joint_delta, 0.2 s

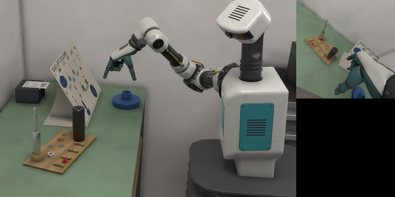R joints 37 63 127 65 -101 33, 456 -377 1068, 0 0 -100, 100 0 0, 71, tips 15 -12 123, 15 105 124, 6 44 75, -10 40 66, -22 39 60. Torso joints 271. Base. Camera 282 1217 1692, 3 -91 -41, -100 -6 5

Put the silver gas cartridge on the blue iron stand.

R514437493453469508482t500512501i500487501m500500500r500500500l500501501 B500500500
